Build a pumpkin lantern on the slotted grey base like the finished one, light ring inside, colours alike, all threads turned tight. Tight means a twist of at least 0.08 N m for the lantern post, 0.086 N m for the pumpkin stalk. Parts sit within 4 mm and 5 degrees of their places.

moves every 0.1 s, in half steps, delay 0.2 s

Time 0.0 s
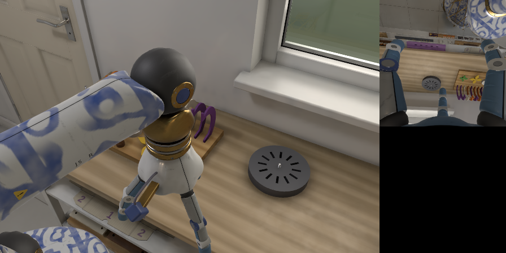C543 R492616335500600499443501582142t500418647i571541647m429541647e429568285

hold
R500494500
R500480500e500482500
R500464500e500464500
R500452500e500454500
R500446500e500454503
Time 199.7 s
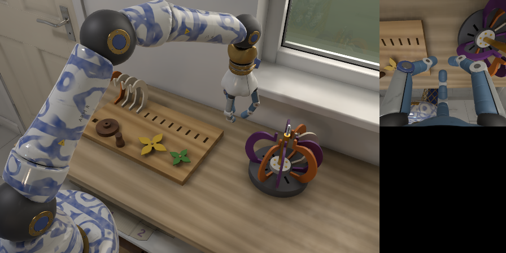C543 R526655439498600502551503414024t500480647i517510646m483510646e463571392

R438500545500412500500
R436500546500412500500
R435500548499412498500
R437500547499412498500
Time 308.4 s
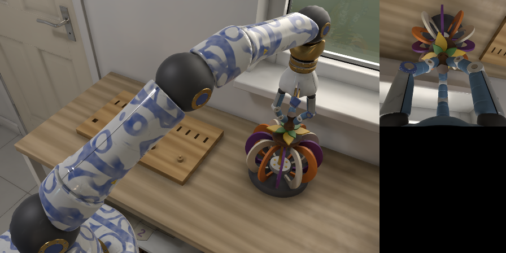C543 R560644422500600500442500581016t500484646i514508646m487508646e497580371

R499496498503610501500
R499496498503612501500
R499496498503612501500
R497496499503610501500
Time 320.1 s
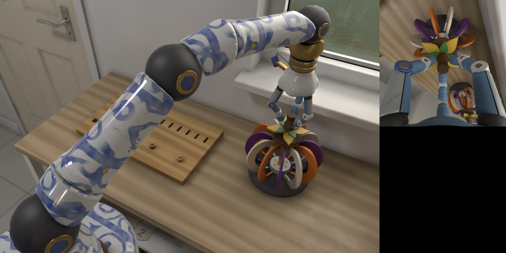C543 R560645422500600500600500505030t500477647i520512647m480512647e492580378

R502500499498388501500
R500500500500388500500
R500500500499390498500
R500500500497388499500
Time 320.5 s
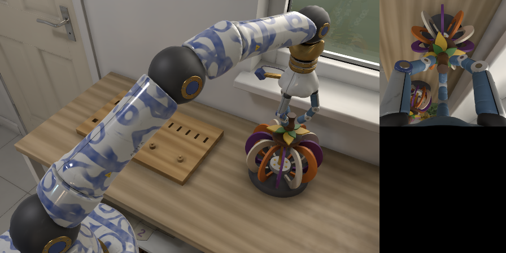C543 R560645422500600500574500568030t500477647i520512647m480512647e494580375

R502500499497390499500
R500500500498388501500
R500500500498388501500
R500500500497388499500
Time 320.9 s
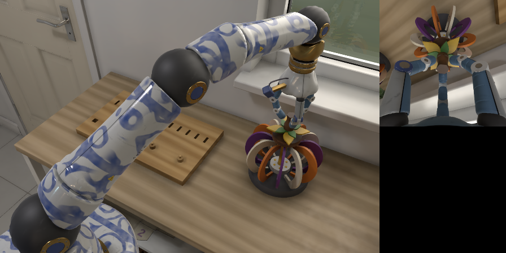C543 R560645422500600500493500600030t500477647i520512647m480512647e495580373

R500500500497390499500
R500498500498390501500
R500500500498390501500
R500500500500390500500
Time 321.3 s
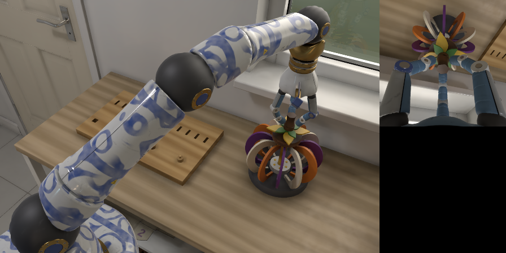C543 R560645422500600500423500564030t500477647i520512647m480512647e497580371

R498500501499388498500
R500500500499396498500
R500500500500432500500
R500500500500474500500
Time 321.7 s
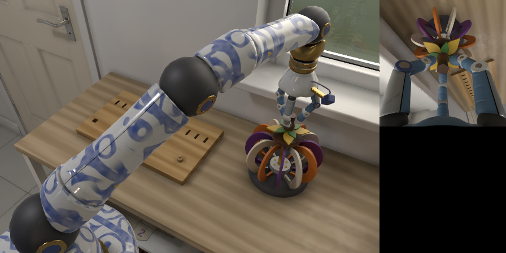C543 R560645422500600500400500490030t500477647i520512647m480512647e499581369

hold
hold
Rt500503500i497498500m502498500
R500498500500504500500t500505500i495497500m504497500
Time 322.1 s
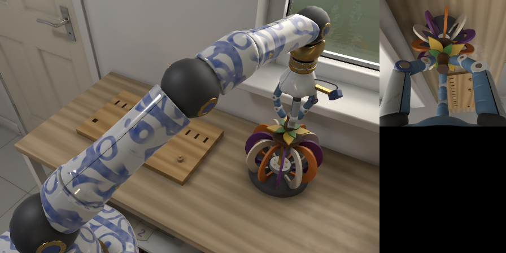C543 R560645422500600500405500470030t500477647i520512647m480512647e499581368

R500498500500508500500t500505500m504497500
R500500500500516500500t500505500i495497500m505498500
R500500500500550500500t500505500i497498500m505498500
R500500500501588502500t500503500i499500499m505497500
R498500501503608501500t500503498i494497497m504497497
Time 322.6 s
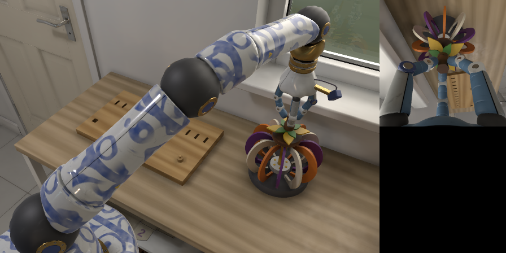C543 R560645422500600500403500474022t500481647i516509647m483509647e499581368

R499500498503612501500t500508496i487493493m510493494
R499500498502610499500t500513493i481490490m515490490
R500498500500612500500
R500498500501612502500
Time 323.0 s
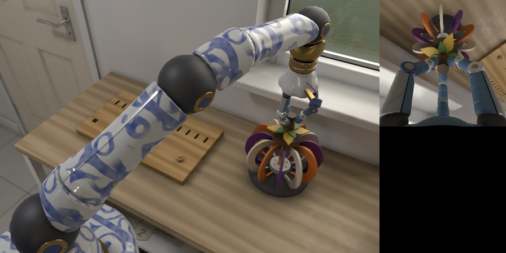C543 R560645422500600500410500544018t500483647i515508647m486508647e498580370

R500498500503610501500
R499498498502612499500
R497498499502612499500
R498496501503612501500
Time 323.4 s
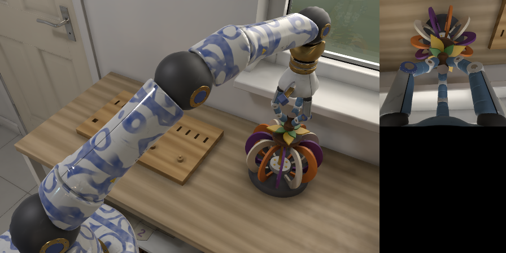C543 R560645422500600500468500595016t500484646i514508647m486508646e496580372

R500496500503612501500
R498498501502612499500
R497496499502610499500
R498496501503612501500
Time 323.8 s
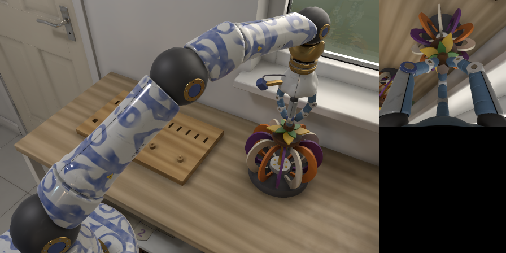C543 R560645422500600500547500588016t500484646i514508647m486508646e494580374

R500496500503612501500
R498496501502612499500
R498496501502612499500
R498496501503610501500
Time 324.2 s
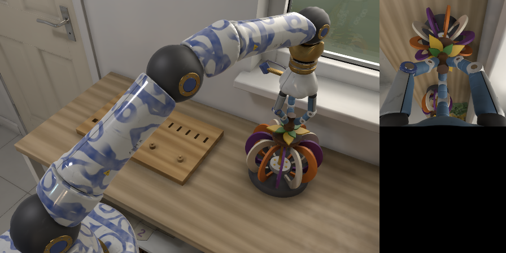C543 R560645422500600500596500528016t500484646i514508647m486508646e492580377

R500496500503612501500
R500496500502610499500
R498496501502610499500
R498496501502612499500
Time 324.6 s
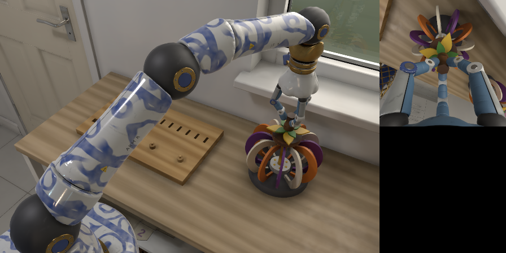C543 R560645422500600500587500450016t500484646i514508647m486508646e491580379

R500496500503612501500
R500496500503610501500
R500496500502610499500
R500496500502612499500
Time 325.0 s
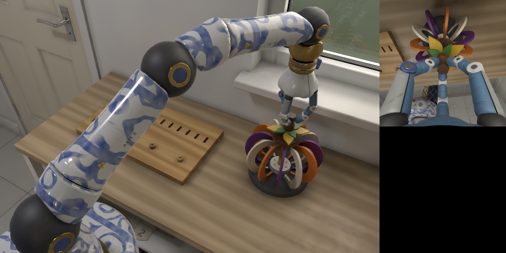C543 R560645422500600500534500406016t500484646i514509647m486508646e490581382

R500496500502604499500
R500496500500568500500
R500496500500528500500
hold
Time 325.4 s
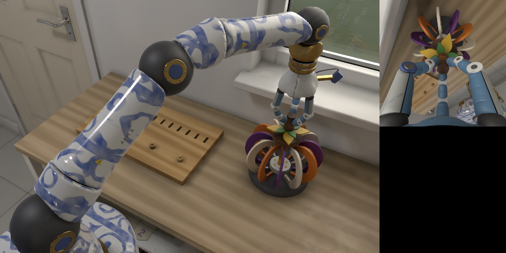C543 R560645422500600500450500413016t500484646i514508647m486508646e488582384

hold
R500496500500498500500t500509496i488492493m512493493
R500496500500496500500t500503499i496497498m504497498
R500496500500492500500t500499500i501500500m499500500
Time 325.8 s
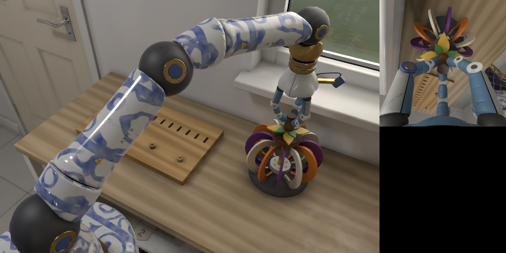C543 R560645422500600500440500420016t500484646i514509647m486508646e488582384

R500496500500484500500t500499500i501501500m499501500
R499498498500450500500t500498500i501501500m499501500
R497500499500414500500t500498499i501501499m499501499
R499500498497396499500t500495499i505502499m496502499
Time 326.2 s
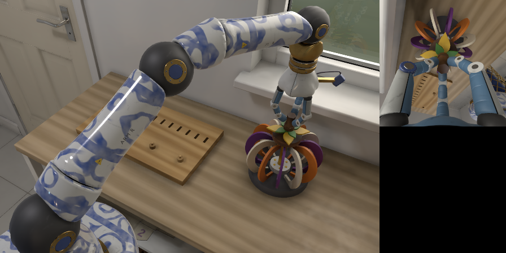C543 R560645422500600500443500418020t500483647i516510647m484509647e489582384

R500500500497392499500t500496500m496502500
R500500500497392499500i503501500
R500500500498392501500
R499500498498390501500
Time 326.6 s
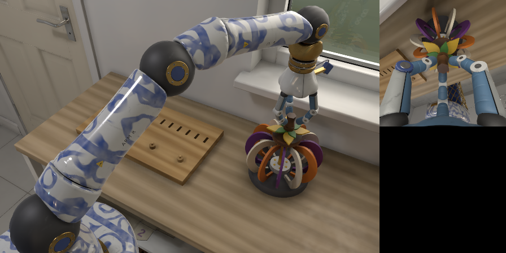C543 R560645422500600500510500400028t500478646i519512646m481511646e489581382

R499500498498392501500
R499498498498390501500
R500498500500392500500
R500500500499392498500
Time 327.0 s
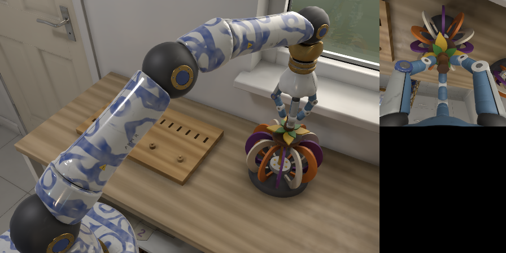C543 R560645422500600500577500436030t500477646i520512647m480511646e491580380

R500500500497392499500
R500500500497390499500
R500500500498392501500
R499500498498392501500
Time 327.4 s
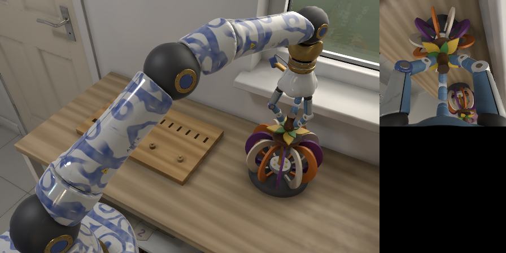C543 R560645422500600500600500509030t500477646i520512647m480511646e492579377

R499500498498392501500
R502500499497392499500
R500500500497392499500
R500500500498392501500
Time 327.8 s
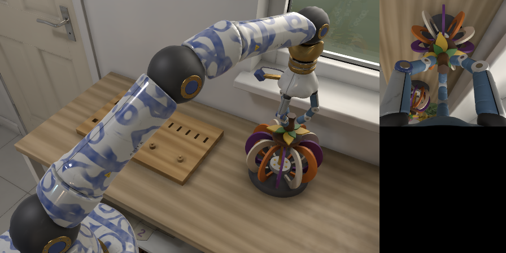C543 R560645422500600500565500576030t500477646i520512647m480511646e494579375

R500500500498392501500
R500500500500392500500
R500500500499392498500
R500500500497392499500
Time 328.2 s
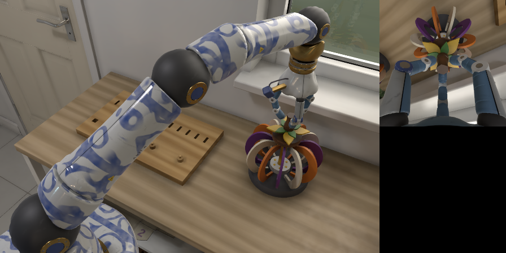C543 R560645422500600500502500600030t500477646i520512647m480511646e495580373

R501500502497392499500
R501500502498390501500
R500498500498390501500
R500500500500392500500
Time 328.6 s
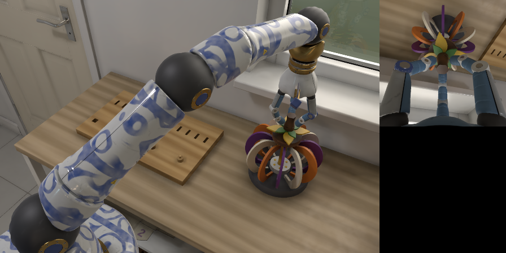C543 R560645422500600500425500566030t500477646i520512647m480511646e497580371

R498500501499400498500
R500500500499434498500
hold
R500500500
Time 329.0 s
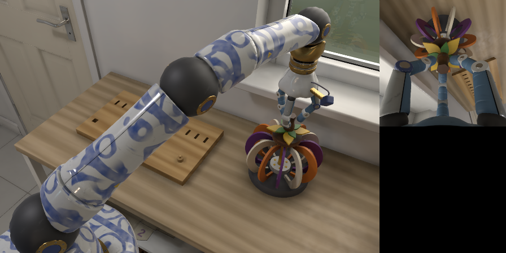C543 R560645422500600500400500504030t500477646i520512647m480511646e499581369

R499500498500500500500
hold
hold
R500500500500502500500t500502500i498498500m502499500
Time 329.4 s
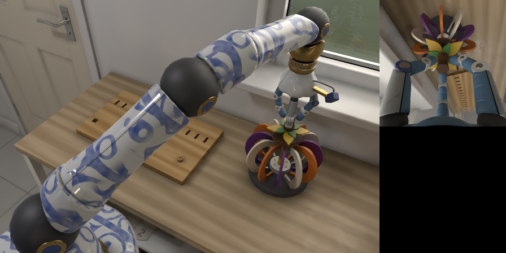C543 R560645422500600500401500484030t500477646i520512647m480511646e499581368

R500498500500504500500t500504500i496497500m504498500
R500498500500506500500t500504500i496497500
R500500500500516500500t500504500i495498500m504498500
R500500500501552502500t500504500i495498500m504498500
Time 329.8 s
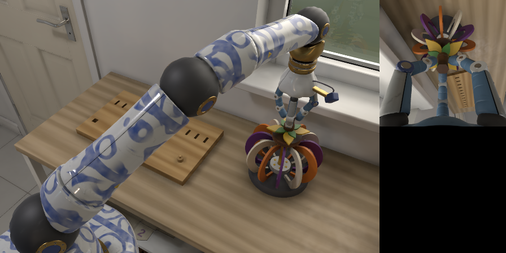C543 R560645422500600500401500485025t500480646i518510647m482510647e499581368

R500500500503588501500t500504500i495497500m504498500
R500500500502610499500t500501500i498499499m501499500
R500498500500612500500t500508496i489494493m510493494
R500500500501614502500t500516491i479489486m520488487
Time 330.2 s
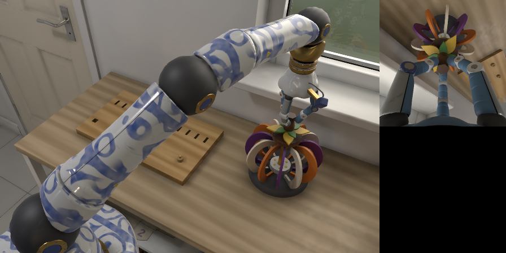C543 R560645422500600500404500529019t500483647i515508648m485509647e498581369

R500500500503614501500t500521488i473485481m526485481
R499498498502612499500m525485482
R500496500502608499500
R500496500502590499500
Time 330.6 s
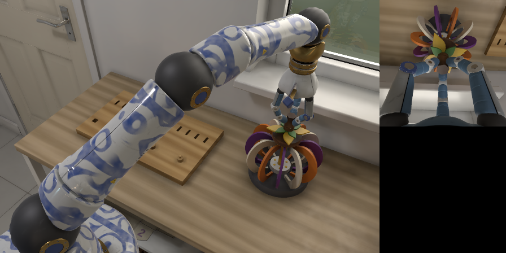C543 R560645422500600500455500589016t500484646i514508646m486508646e496580371

R500496500503568501500m524486483
R499496498501556502500
R497496499500554500500
R498496501500552500500
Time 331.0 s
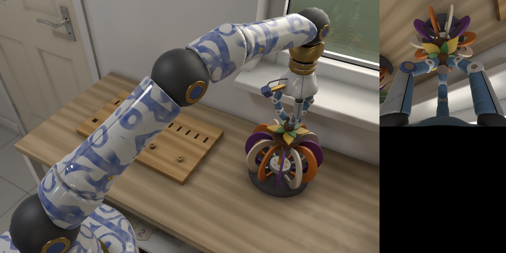C543 R560646422500600500513500599016t500484646i514508646m487508646e495580373

R498496501502552499500
R500496500502552499500
R499496498502552499500
R498496501500554500500
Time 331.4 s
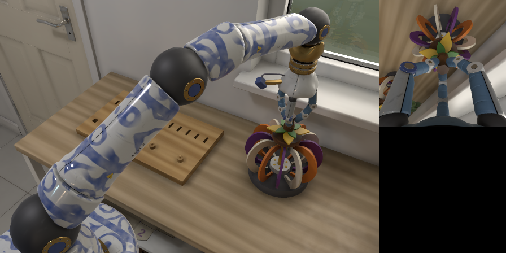C543 R560646422500600500550500587016t500484646i514508646m486508646e494580375

R498496501500552500500
R498496501502552499500
R499496498502554499500
R498496501502554499500
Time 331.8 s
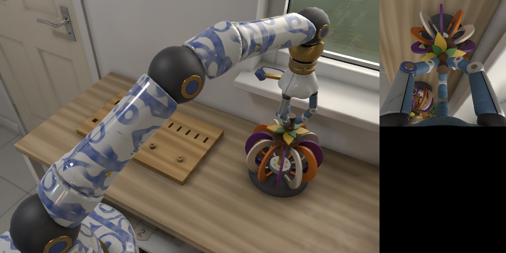C543 R560646422500600499575501566016t500484646i514508646m486508646e493580376

R498494501503552501500
R498494501503552501500
R498496501500554500500
R498494501500552500500
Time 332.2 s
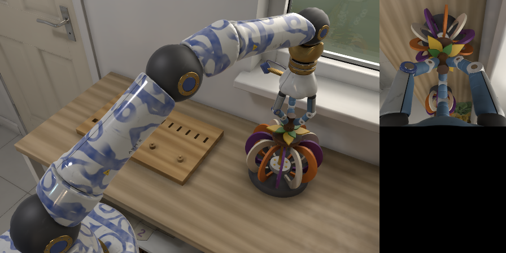C543 R560646422500600500596500528016t500484646i514508646m486508646e492580377

R498494501502552499500
R498494501502552499500
R498494501502554499500
R498494501502552499500
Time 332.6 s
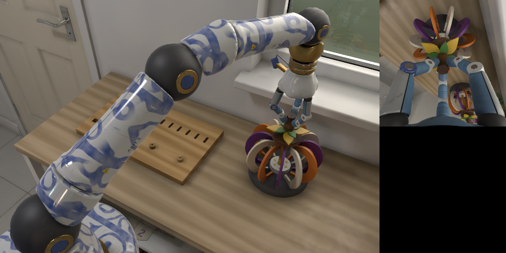C543 R560646422500600500600500495016t500484646i514508646m486508646e492580378

R498494501502552499500
R498494501500554500500
R500494500500554500500
R500494500502554499500
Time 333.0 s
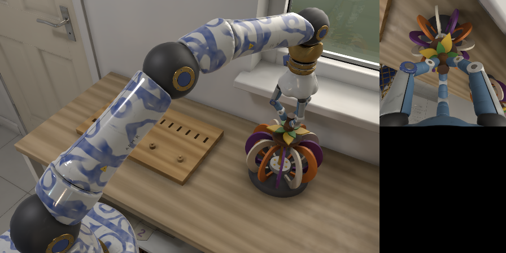C543 R560646422500600500589500454016t500484646i514508646m487509646e491580379

R498494501502552499500
R498494501502552499500i473488482m523483482
R499494503502554499500
R500494500500554500500
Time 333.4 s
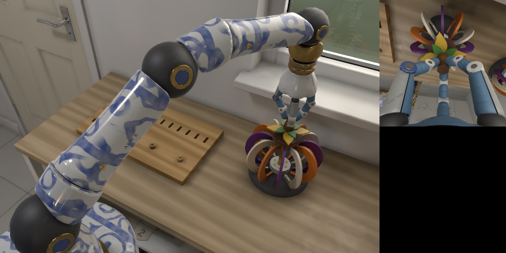C543 R560646422500600500565500424016t500485646i515506646m488510646e490580380

R500494500500550500500i472489482m522481483
R500494500502540499500
R499498498500498500500
Ri471491482m521479483
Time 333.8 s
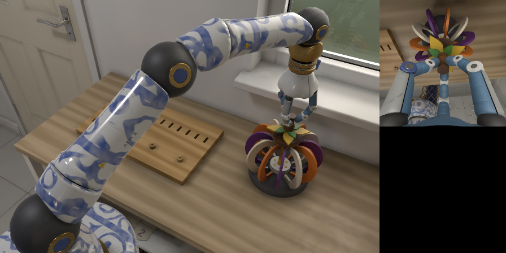C543 R560646422500600500533500406016t500485646i515506646m488511646e490581381

R500498500
hold
hold
R500498500500506500500
R500498500500510500500i471492482m521479482
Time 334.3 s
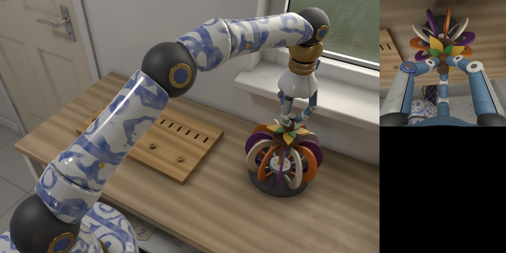C543 R560646422500600500538500407015t500485646i515506646m488510646e490581381

R500498500500508500500
hold
hold
Ri470493482m520478483
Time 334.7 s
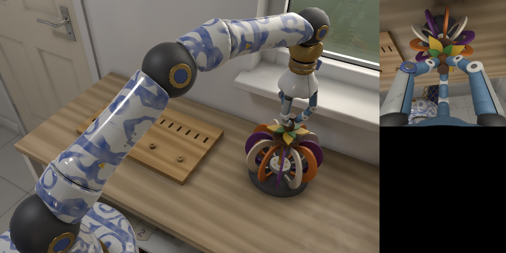C543 R560646422500600500534500406015t500485646i515506646m488510646e490581382

hold
hold
Rm520477482
hold
R499496498
Ri470494482m519477482
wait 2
Rt500510495i485495492m512490492
Rt500501500i500499500m501500500
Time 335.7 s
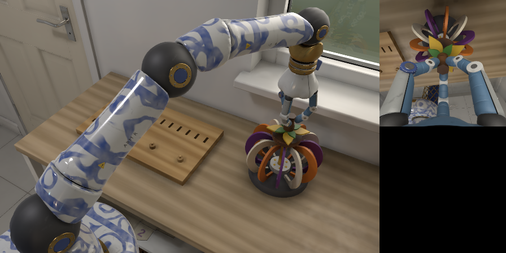C543 R560646422500600500534500406015t500485646i515506646m487510646e490581381

Rt500499500i501500500m499500500
Rt500499500i501501500m498500500
R500498500500502500500t500498499i500502499
Rt500498499i501502499m498501499
Rt500491500i507506500m491504500
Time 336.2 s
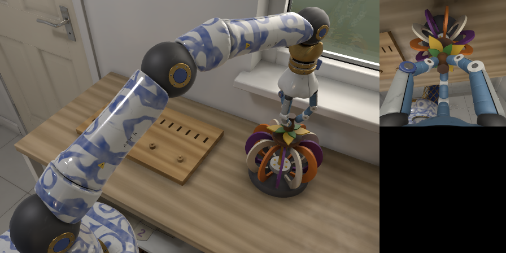C543 R560646422500600500533500406020t500482646i517507647m486511646e490581381

Rt500486501i512508500m487506500
R502500499t500482501i515510500m484507501
R507500496t500482500i515510500m483508500
R508500495t500484500i514509500m485508500
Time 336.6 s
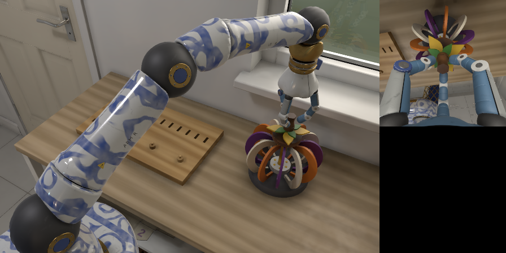C543 R560645422500600500533500405030t500477646i521510646m481513646e490581381

R507500493m489506500
R507500493m494503500
R508500495
R508500495i501501500
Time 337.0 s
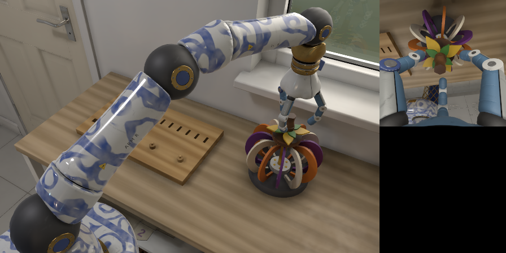C543 R562646421500600500533500405075t500454647i539522647m461523647e491582381

R508504495
R507508496
R507510496
R508512495
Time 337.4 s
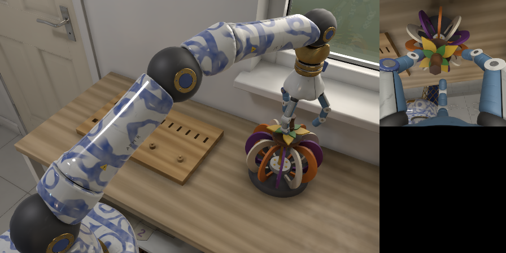C543 R563646420500600500533500405079t500452647i541524646m459524647e492583381

R507512493
R508512495
R508510495
R508508495
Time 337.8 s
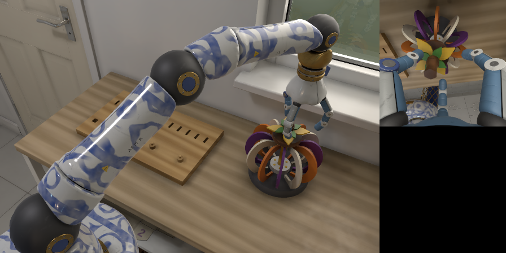C543 R565648419499600500533500405079t500452647i541524646m459524647e494585380

R508506495
hold
hold
hold
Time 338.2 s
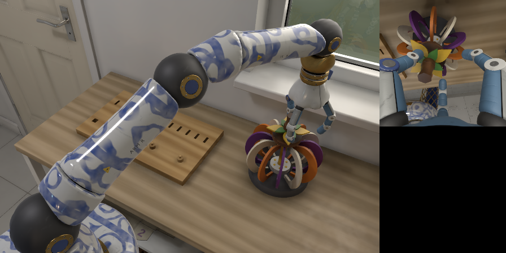C543 R567650418500600500533500405079t500452647i541524646m459524647e495586380

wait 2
R500502500
R499504498
R499506498502498499500
R499506498
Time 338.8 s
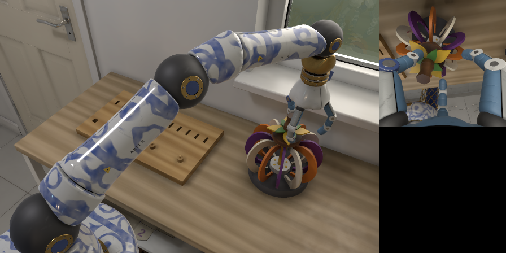C543 R567651418500600500533500405079t500452647i541524646m459524647e495586380

R498506501
R497502502
R496500500
R496500500
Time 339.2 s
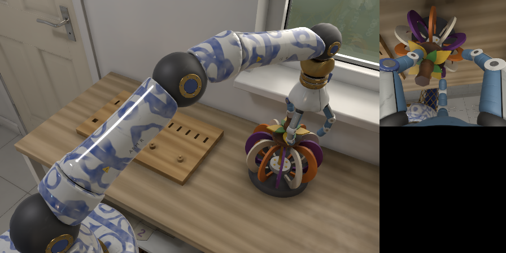C543 R567652418500600500533500406080t500452647i541524646m459524646e494585380

R496500500
R496500500
R496500500
R496500500
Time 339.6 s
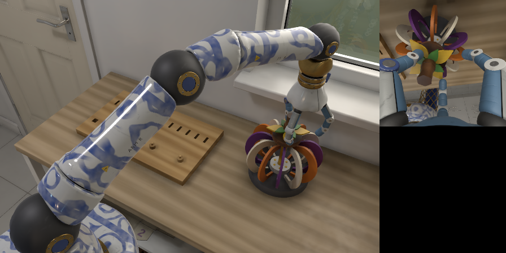C543 R566652418500600500533500406080t500452647i541524646m459524646e494584380

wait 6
R498502501
hold
Rt500499500
hold
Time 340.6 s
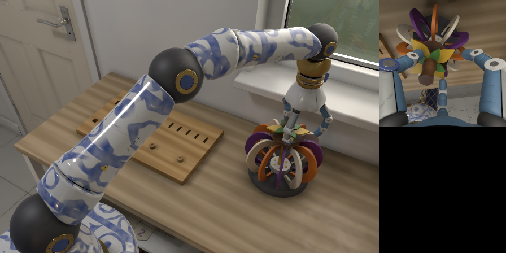C543 R565652418500600501533500406079t500452647i541524646m459524646e493583380

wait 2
R497502499
hold
R497502499
R496502500
R496502500
R500500500500500500500
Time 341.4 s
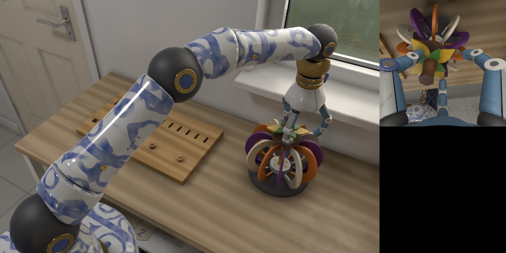C543 R565652418500600501533501406080t500452646i541524646m459524647e492583380

hold
hold
Rt500498500
hold
